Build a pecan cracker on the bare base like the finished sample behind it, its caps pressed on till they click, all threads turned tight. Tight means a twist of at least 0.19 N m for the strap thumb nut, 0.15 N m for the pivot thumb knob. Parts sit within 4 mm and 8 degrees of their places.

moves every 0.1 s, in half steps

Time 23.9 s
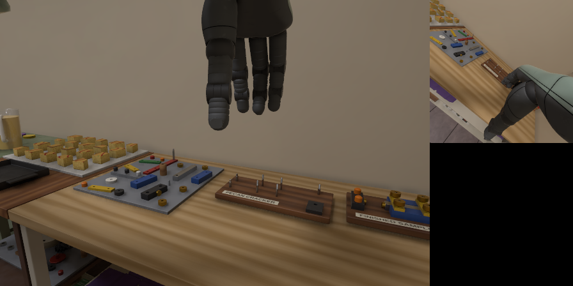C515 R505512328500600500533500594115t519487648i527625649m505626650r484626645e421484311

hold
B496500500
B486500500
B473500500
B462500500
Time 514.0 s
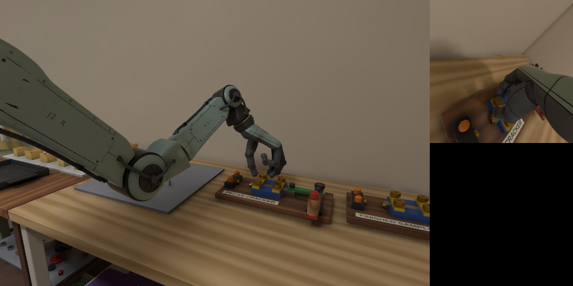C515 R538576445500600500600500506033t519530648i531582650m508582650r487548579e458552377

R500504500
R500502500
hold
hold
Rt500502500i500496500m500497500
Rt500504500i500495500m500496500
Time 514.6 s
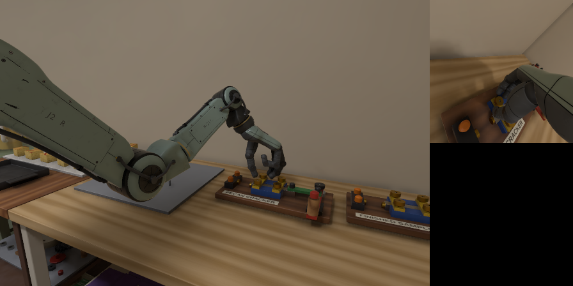C515 R538577446500600500600500506030t519531648i531580650m508581650r487548579e458552377

Ri500495500m500496500
Rt500503500i500495500m500496500
Rt500503500i500495500m500496500
Rt500503500i500494500m501496500
Rt500503500i500494500m501496500
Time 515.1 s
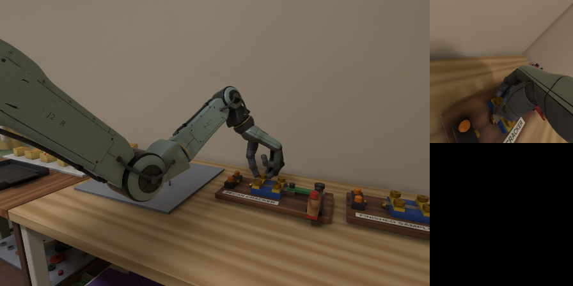C515 R539577445500600500600500506019t519536649i531573651m508574650r487548579e458552377

Rt500499500i500500499m500495500
Rt500505499i499495498m500498499
Rt502517496i498490497m499494497r500500497
Rt503527491i498485495m499490494r500500496
Rt502521493i498488496m499492496
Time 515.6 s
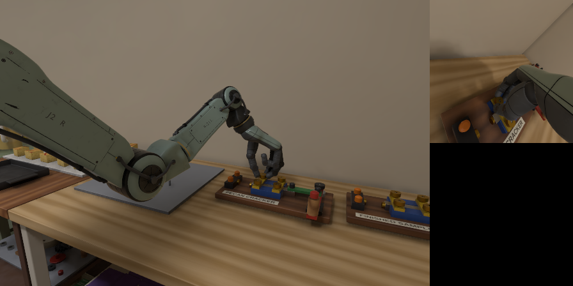C515 R538577446500600500600500506015t520538648i531572650m508573649r487548577e458552377

Rr500500497
Rm500491497r500500497
Rt502520493r500500497
Rt502521493i498487496m500491496r500501497
Rr500501497
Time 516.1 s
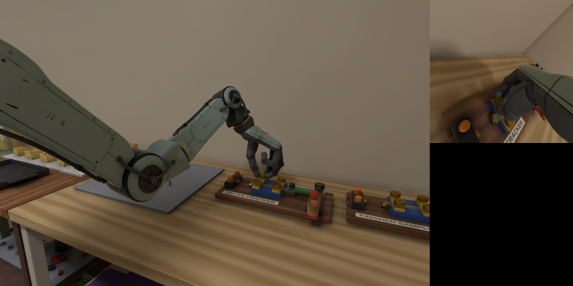C515 R538577446500600500600500506015t520538648i531571650m508573649r487549572e458552377

R500500500500504500500t502522492i497487495m499490495r500501497
R500500500500514500500t502523492i497487495r500501497
R500500500499524501500t502524492
R500498500499530501500i497487495r500502498
R499500499500534500500t504525491i497487495m500489495
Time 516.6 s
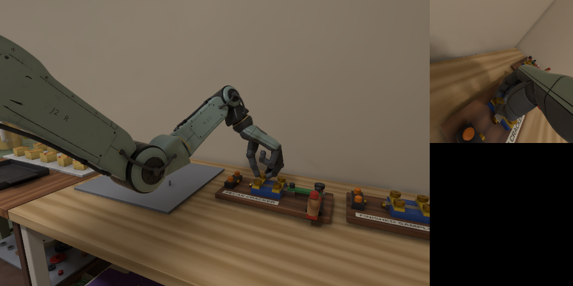C515 R539577446500600500599500487015t518538648i531570650m508573649r487551567e459549380

R499500499499536499500m500488495
R500498497499536499500t506527490i497486495m499486494
R500498497500536500500
R500498497500536500500
R500498497499538501500t509526490
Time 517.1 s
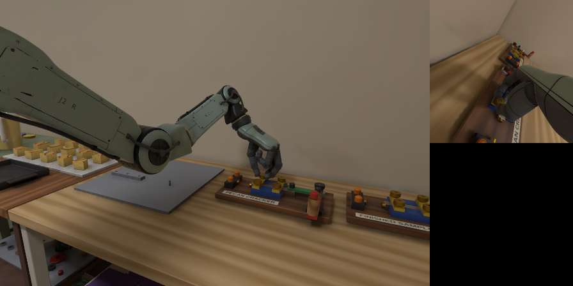C515 R539577446501600500590500457012t515539647i531569649m507573649r487552567e460541387

R498498496499538501500
R498500496499536501500
R498498496500536500500
R497498494500532500500t513526491m500485493
R498500493499528501500
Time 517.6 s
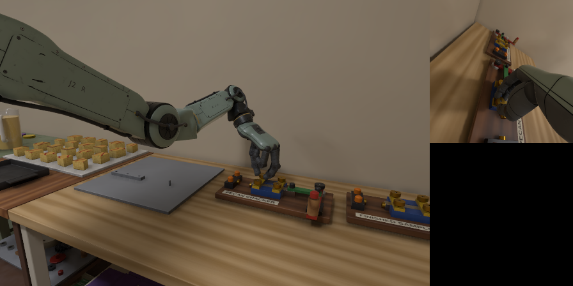C515 R539577446501600500570500429012t512540647i531567649m508575650r487552567e464529394

R498500493500522503500t516526491m499483493
R497500494500516503500
hold
Rt518526490m500483492
hold
hold
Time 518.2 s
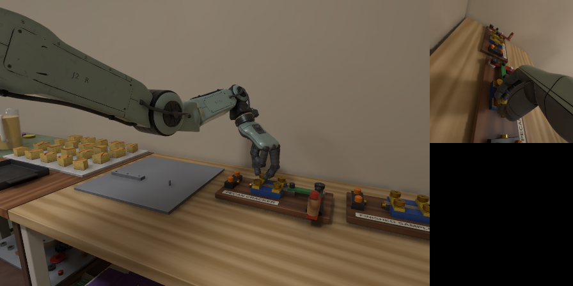C515 R539577446500600500565500424012t512540647i531567649m509575650r487552567e466522397

R499498499500500500500t519527490
hold
hold
Rt520527489m498482491
R500500500500500500500
